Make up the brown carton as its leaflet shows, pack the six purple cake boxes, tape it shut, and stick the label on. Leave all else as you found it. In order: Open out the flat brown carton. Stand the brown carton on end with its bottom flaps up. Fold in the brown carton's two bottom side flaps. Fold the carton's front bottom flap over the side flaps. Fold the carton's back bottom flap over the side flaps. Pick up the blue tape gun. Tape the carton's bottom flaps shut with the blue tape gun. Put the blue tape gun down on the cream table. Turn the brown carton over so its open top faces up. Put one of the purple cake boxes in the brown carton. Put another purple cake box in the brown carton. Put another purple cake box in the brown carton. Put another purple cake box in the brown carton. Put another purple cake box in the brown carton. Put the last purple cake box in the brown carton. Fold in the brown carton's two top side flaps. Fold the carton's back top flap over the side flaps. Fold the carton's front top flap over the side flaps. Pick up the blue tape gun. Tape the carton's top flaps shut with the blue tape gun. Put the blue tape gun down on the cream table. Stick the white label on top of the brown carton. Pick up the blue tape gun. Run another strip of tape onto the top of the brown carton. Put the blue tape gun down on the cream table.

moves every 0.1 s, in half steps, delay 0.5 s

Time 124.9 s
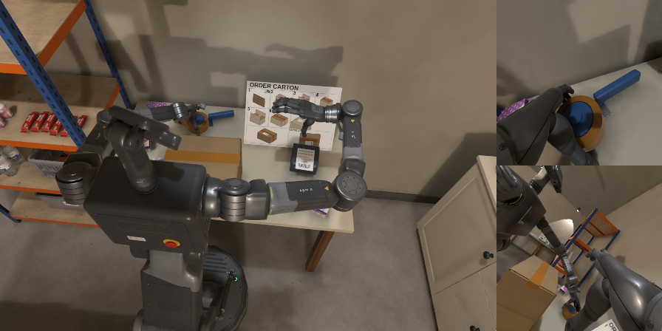C555 R533716449430571508430429508096t515464606i521630607m504631608r488631604l470624585e569704372 L437797527526597503513500401096t515524617i521375611m504383619r488383615l473391599e373722452

R529572539504504473500 L488400499483464448500i500502502
R533592548506504468500 L487392500476454434500
R532594546506502468500 L488392499471454434500
R530596541504502469500 L489396492468454436500
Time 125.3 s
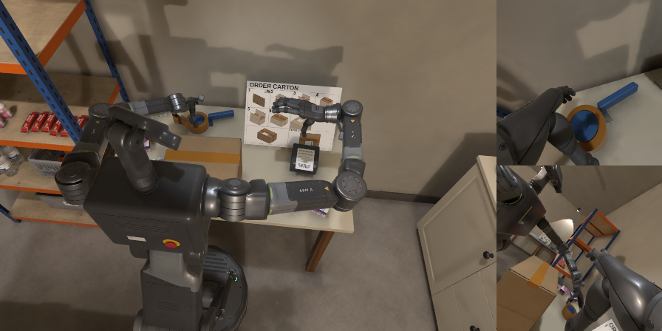C555 R533717449430571508429430508096t515464606i521630607m504631608r488631604l470624585e569704373 L437783527527596503513500401096t515523617i521382616m504383619r488383615l472386596e367713453

R525598532504504473500 L488406486464454437500
R513598518504502480500 L485430474460454439500
R505592506503502487500 L481450462457454441500
R500558500 L477468449453456443500
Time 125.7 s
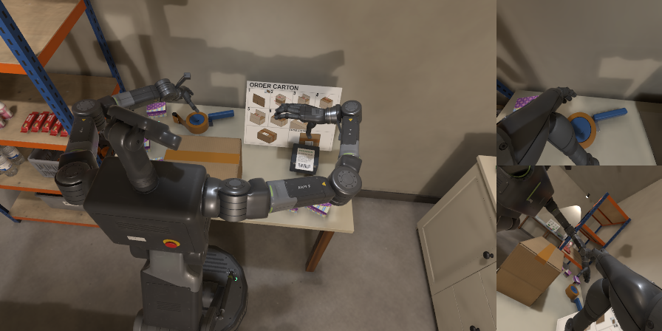C555 R540732457444582512418443508096t515464606i521630607m504631608r488631604l470624585e567707379 L436764527558581503534479408096t515523617i521383618m504383619r488383615l472386595e358710452

R497520499501500497500 L476478443454456445500
L477486440452458446500
L477488437448458446500
L477488437444460450500
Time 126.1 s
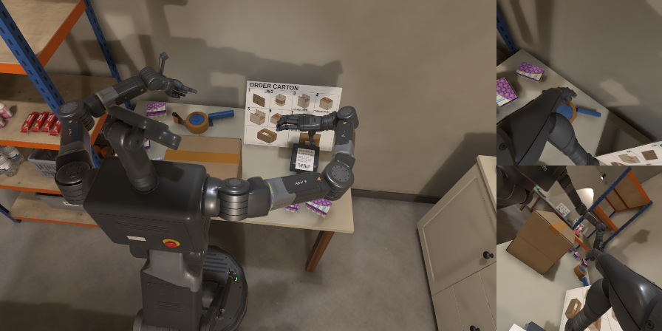C555 R545756464459590515410457508096t515464606i521630607m504631608r488631604l470624585e564714387 L435744523588546512543434438096t515523617i521384618m504383619r488383615l472386595e345710448

L478486439439462455500e456506466
L478484439437464455500
L480482438435464456500
L480482438436466461500
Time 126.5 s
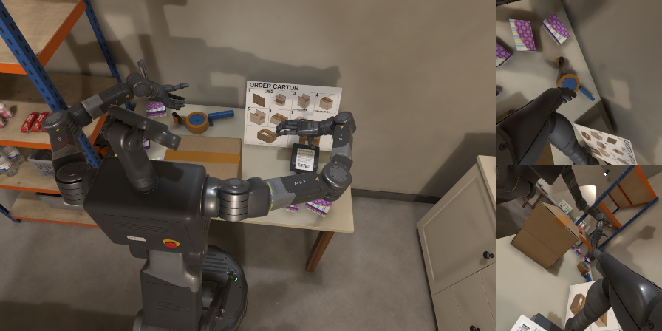C555 R545759464460590515409458507096t515464606i521630607m504631608r488631604l470624585e563715387 L430739512594517531524405479096t515523617i521384618m504383619r488383615l472386595e333715440

L479482441432468463500
L479480441429470466500
L480478443426474468500
L480476443426476468500
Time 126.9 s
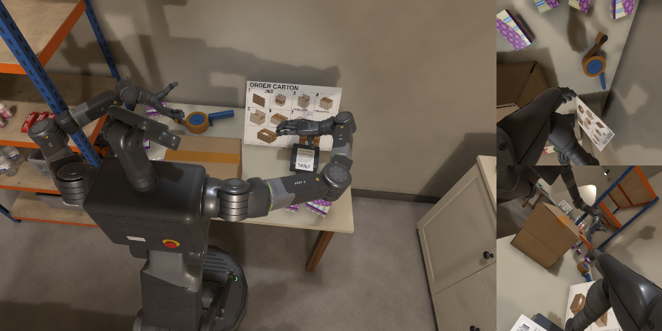C555 R545759464460590515409458507096t515464606i521630607m504631608r488631604l470624585e563715387 L426736501587507550496402520096t515523617i521384618m504383619r488383615l472386595e326716435

L478478444425476471500
L478478444422478474500
R498496496 L478474446420482480500
L478476448419486482500
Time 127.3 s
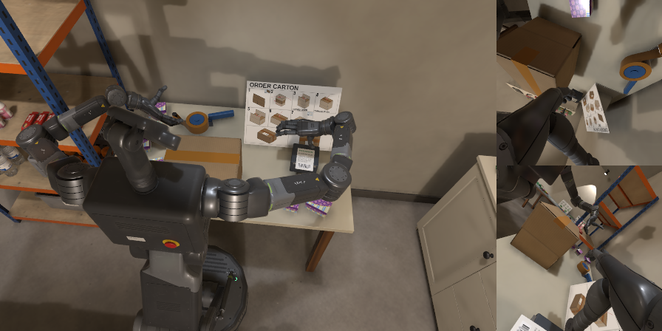C555 R545759464460590515409458507096t515464606i521630607m504631608r488631604l470624585e563715387 L422732488574517565460434563096t515523617i521384618m504383619r488383615l472386595e317715426

L478476451420486484500
L478478453421488486500e483484479
L479480454426490486500
L487488471454494489500
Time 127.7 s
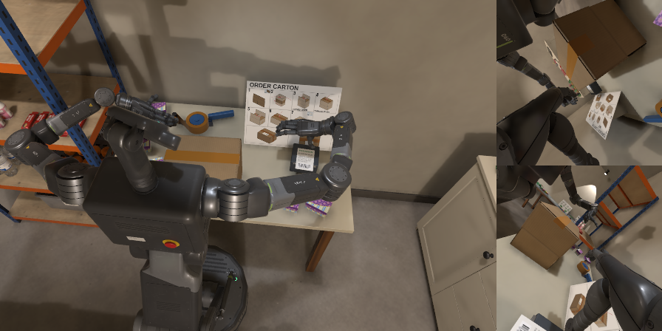C555 R545759464460590515409458507096t515464606i521630607m504631608r488631604l470624585e563715387 L417728476569541560440485579096t515523617i521384618m504383619r488383615l472386595e312713420

L494496487483498497500
hold
hold
hold
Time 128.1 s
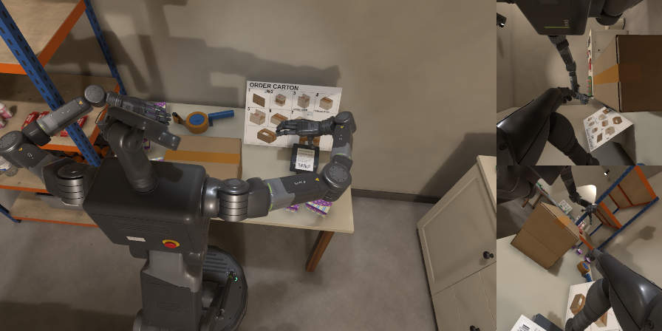C555 R545759463460590515409458507096t515464606i521630607m504631608r488631604l470624585e563715387 L413725467569560540434530569096t515523617i521384618m504383619r488383615l472386595e309711417

hold
R498498501 L499500498
L499502498
R498496501
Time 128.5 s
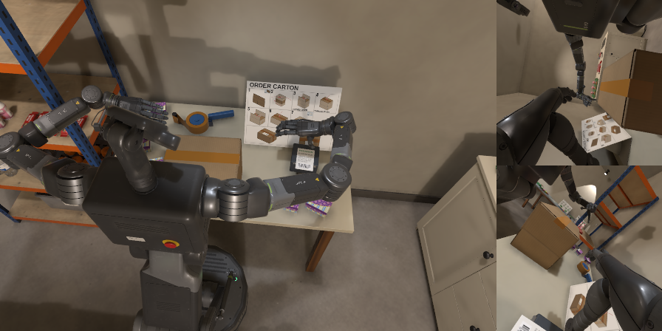C555 R545759463460590515409458507096t515464606i521630607m504631608r488631604l470624585e563715387 L412724464570564533434541563096t515523617i521384618m504383619r488383615l472386595e308710415

hold
L499500498
R499498498
B498501500
B489505502
B476510505
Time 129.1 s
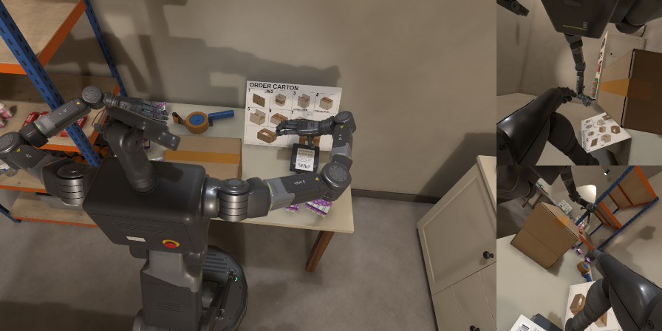C555 R545759464460590515409458507096t515464606i521630607m504631608r488631604l470624585e563715387 L412725464570563533434541563096t515523617i521384618m504383619r488383615l472386595e308710415

B463516507
B453520509
B447523510
B447523510
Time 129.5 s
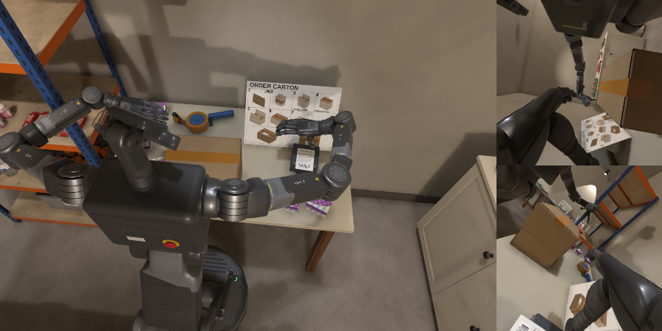C555 R545759464460590515409458507096t515464606i521630607m504631608r488631604l470624585e563715387 L412725464570564533434541563096t515523617i521384618m504383619r488383615l472386595e308711415

B451521509
B460517508
R502504505500500500500 B473512505
R506504508 B486506502
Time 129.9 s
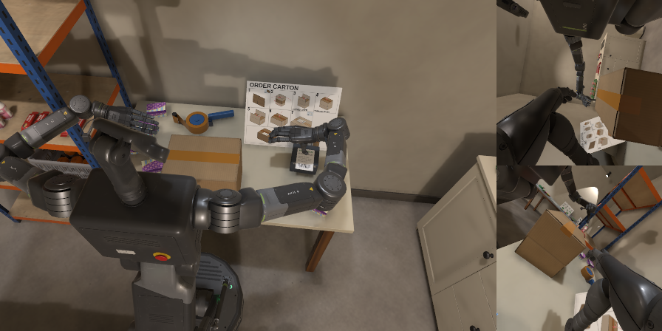C555 R535759452459590514409458506096t515464606i521630607m504631608r488631604l470624585e555714375 L403725450569564534433540562096t515523617i521384618m504383619r488383615l472386595e298710397

hold
hold
hold
hold
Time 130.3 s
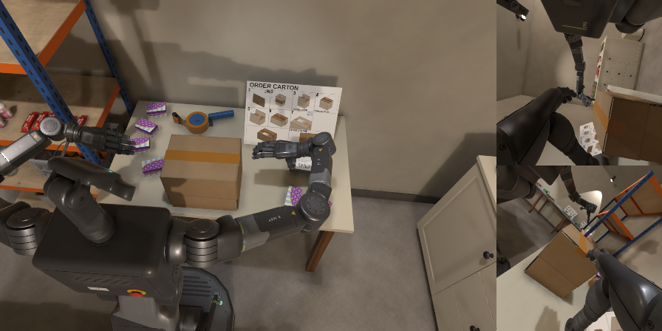C555 R519758433459590513409458503096t515464606i521630607m504631608r488631604l470624585e542715358 L387724426569563536431540560096t515523617i521384618m504383619r488383615l472386595e285711372

hold
hold
hold
hold
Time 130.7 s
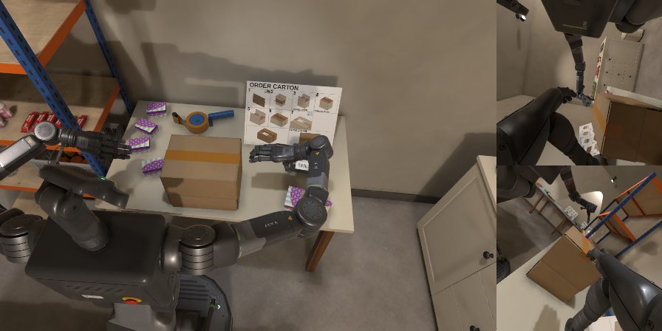C555 R519759433459590513409458503096t515464606i521630607m504631608r488631604l470624585e541715357 L387725426568564536431541560096t515523617i521384618m504383619r488383615l472386595e285711371

hold
L500498500
R497512499 L501510506
R496552502 L508546534
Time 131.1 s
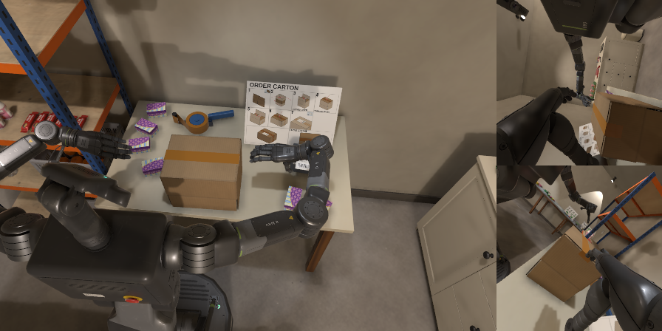C555 R519759432459590513409458503096t515464606i521630607m504631608r488631604l470624585e541715357 L387725425568563536431540560096t515523617i521384618m504383619r488383615l472386595e285710371

R495592504 L516582561
R496604506500502500500 L520598574
R497590503 L520602574
R497550499 L519600568
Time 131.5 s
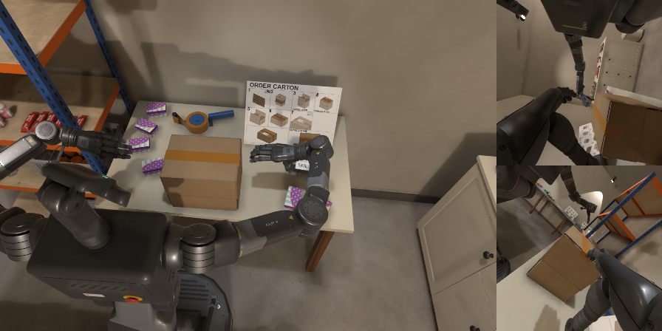C555 R519759432459590513409458503096t515464606i521630607m504631608r488631604l470624585e541715357 L387725426568563536431540560096t515523617i521384618m504383619r488383615l472386595e285711371

L516600556
L511602541
L507604525
R499496498 L501604513
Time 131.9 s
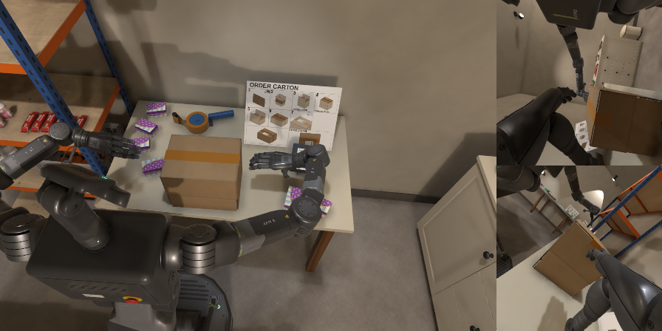C555 R519775433459590513409458503096t515464606i521630607m504631608r488631604l470624585e538722361 L390739436569563536431541560096t515523617i521384618m504383619r488383615l472386595e291718378

L499594503
L497552499
L497514497
hold
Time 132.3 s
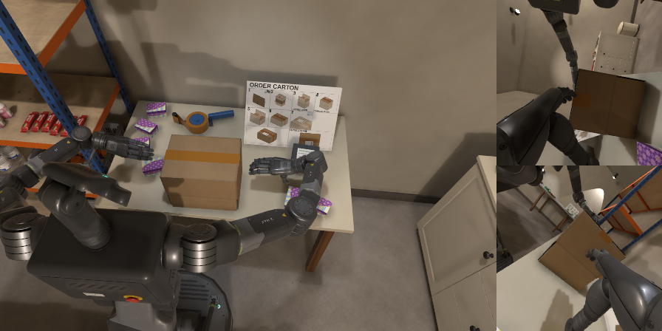C555 R519781433459590513409458504096t515464606i521630607m504631608r488631604l470624585e536724362 L394761449569563536431541560096t515523617i521384618m504383619r488383615l472386595e303729386

hold
hold
hold
L498496501
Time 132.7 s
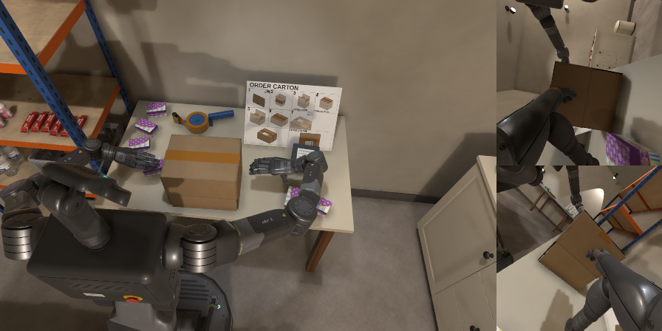C555 R519781433459590513409458504096t515464606i521630607m504631608r488631604l470624585e536724362 L394779451569563536431541560096t515523617i521384618m504383619r488383615l472386595e309737386

hold
hold
R486510498 L512510497
R472522497 L525522498
R466524497 L531524497500502500500
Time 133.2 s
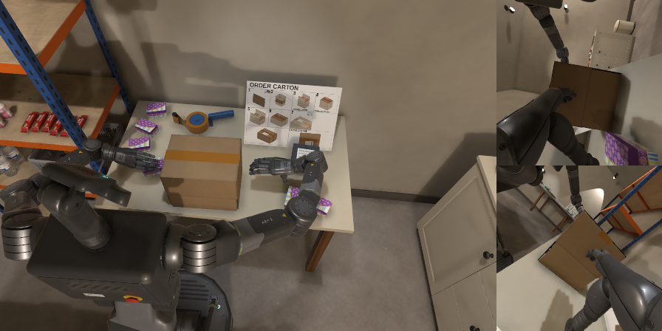C555 R519781433459590513409458504096t515464606i521630607m504631608r488631604l470624585e536724362 L394779451568563536431541560096t515523617i521384618m504383619r488383615l472386595e309737386

R467516499 L530516498
R471506500 L524508496
R473500499 L522502495
R475498498 L520498496
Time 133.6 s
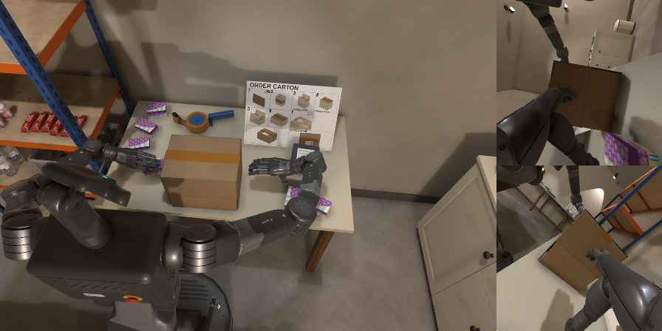C555 R516784433459590513409458504096t515464606i521630607m504631608r488631604l470624585e535725362 L397782451568563536431541560096t515523617i521384618m504383619r488383615l472386595e311739387

R478498499 L520498496
R485496500 L514498496
R487498501500500500500 Lm500499500
R487500501i500503498 Lr499495498
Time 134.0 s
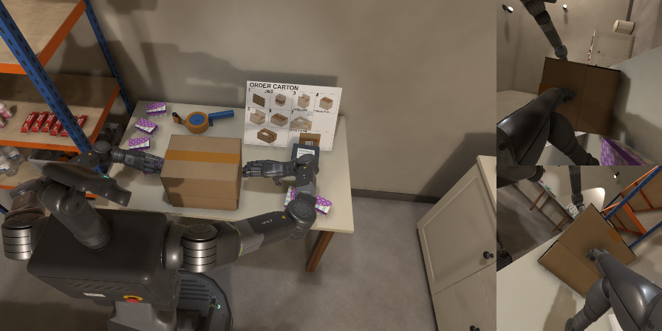C555 R511786433459590513409458504096t515464606i521630607m504631608r488631604l470624585e535727361 L402784451569563536431541560096t515523617i521384618m504383619r488383615l472386595e314740388

Rm500503499 Lm500497500r499494498
R489498500i500504497m500504498r500503498 L507498497r499493498
R489486500i500505497 L507488497
R490472502r499503498 L510474498m500496499r499492497
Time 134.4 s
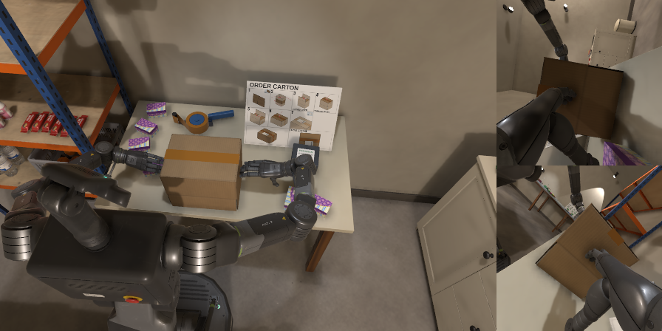C555 R508786433458590514410457504096t515464606i521627609m504628609r488629605l470624585e536727360 L404784450569563536432541560096t515523617i521384618m504385619r488387617l472386595e316741389

R489462505507496497500i500506496m499505498 L510462498507502501500r499491496
R489460509515492495500r499504498 L511456500518504501500m500495499r498490496
R489460514524486494500i500507495m499506497r499504497 L511456504527508501500m499494499r498489496
R488462518532482493500 L512458508535510500500m499494499r498488495
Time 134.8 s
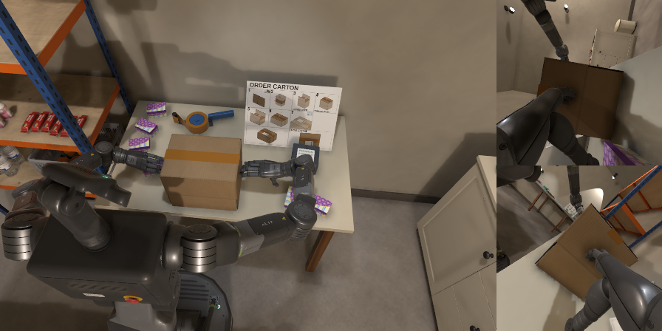C555 R508786433458590513410457504096t515464606i521627608m504628609r488629605l470624585e536727359 L404783451569563535432542560096t515523617i521384618m504385620r488387617l472386595e315741389

R486464524539478494500m500506497r500505497 L515456509543512499500
R486464528547474492500i500506496r500506497 L517454510551514497500m499496499r498488494
R482468528550474495500m500507497r499507496 L518456512554514498500r497488494
R479470527551474497500 L520460511556512497500
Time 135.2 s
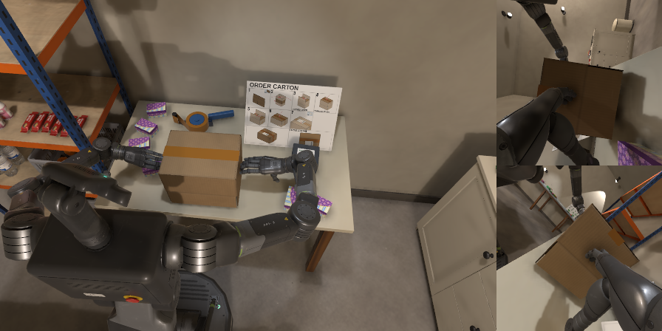C555 R509778435459589521409459496096t515464606i521628608m504629609r487629606l470624585e538724358 L404775452571558540434535566096t515523617i521384618m504384620r488386617l472386595e313738389

R478478525551474497500i500502498r498509494 L521466508556512497500m498499500
R478482525551476497500i500499500m499507496r497510494 L522472506554512498500m498500500r496492496
R475484522551478497500i500496503m499508496r496511494 L519472505553512496500m498501500r495494498
R476482519554480498500i500496503m498507496r495511494 L521474502555510495500r494497499
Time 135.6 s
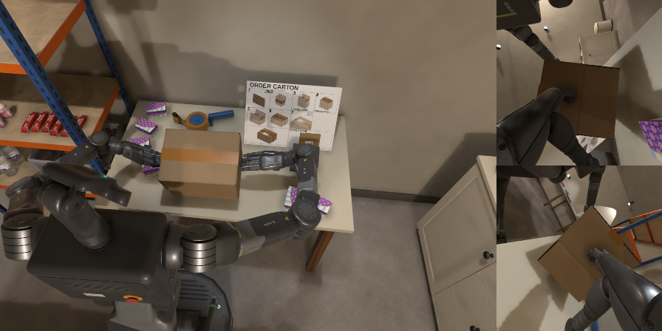C555 R509772440457582538410465473096t515464606i521632606m504629609r489627606l470624585e538723359 L405767454576543548441516579096t515523617i521384618m505381619r489383616l472386595e313737389

R475482518554482498500r494511493 L520478500555508495500m499501501r494499501
R475484518556484497500r494510493 L521480497555508495500r493502502
R476486515553486496500m499503499r493509494 L521480497554508494500m499501501r493504503
R477486512554488498500m499501501 L522482495553508492500r493505503
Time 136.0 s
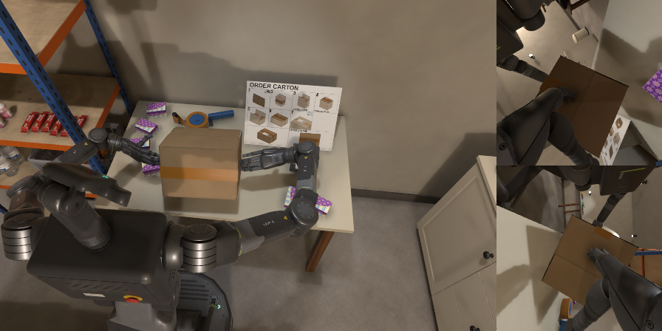C555 R508767446447561559418482445096t515464606i521633605m505631608r491627606l470624585e536725361 L407760457585518550453481586096t515523617i521384618m504381618r490376612l472386595e314738390

R478484510556488497500m499499502r492506497 L520482491552508490500m500500501r493506504
R477484508556490497500m499497503r492504498 L519484487554508489500r493506504
R477482503554492494500m499495504r491502499 L518486486554508489500m502498501r493507504
R477482502553492492500m499494504 L517488484552510490500r494507503
